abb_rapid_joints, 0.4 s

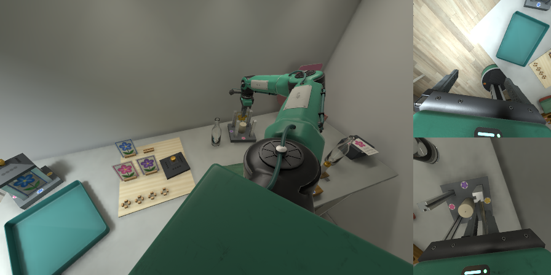R joints 79 92 -105 57 -75 68 -72, 345 -879 138, 0 0 -100, 57 -82 0, 20. L joints 125 56 -111 92 109 -98 34, 591 382 463, 0 0 -100, 0 -100 0, 110. Torso joints 725. Base. Head -57 44. Camera 99 -70 719, 39 -60 -70, -84 -55 0
T_ROB_R: MoveAbsJ [78.6,91.5,-104.6,56.9,-74.7,68.2,-72.2], vmax, fine, tool0;
T_ROB_R: g_MoveTo 20.3;
T_ROB_L: MoveAbsJ [124.6,55.8,-110.9,91.6,109.1,-97.7,33.6], vmax, fine, tool0;
T_ROB_L: g_MoveTo 110.0;
Set_torso [725.3];
Set_base [0.0,0.0,0.0];
Set_head [-56.9,44.4];

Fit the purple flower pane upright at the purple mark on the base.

T_ROB_R: MoveAbsJ [83.3,96.0,-95.0,65.2,-84.4,79.3,-66.7], vmax, fine, tool0;
T_ROB_L: MoveAbsJ [124.7,55.7,-110.9,91.4,109.2,-97.9,33.5], vmax, fine, tool0;
Set_torso [723.0];
